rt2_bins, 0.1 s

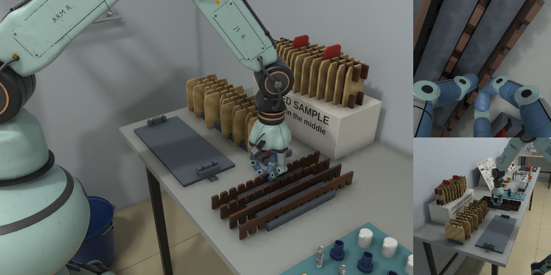R 405 -312 38, 0 1 -100, 24 97 1, 2, tips 0 -13 146, 4 4 146, -8 4 145. Base. Camera -194 -730 579, 59 62 -52, 70 -71 -5

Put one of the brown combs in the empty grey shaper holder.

0 128 128 135 128 128 128 214 128 130 126 126 127 125 130 127 125 128 128 128
